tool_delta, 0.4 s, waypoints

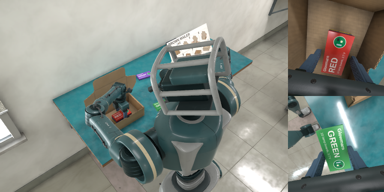R 119 999 921, 1 100 0, -46 1 89, 55. L -136 1081 911, -1 100 -1, 61 0 -79, 72. Base. Camera 1128, 0 71 70, 100 0 0

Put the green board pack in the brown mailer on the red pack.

R576562499500500486492 L468518426499501500500 B500500500
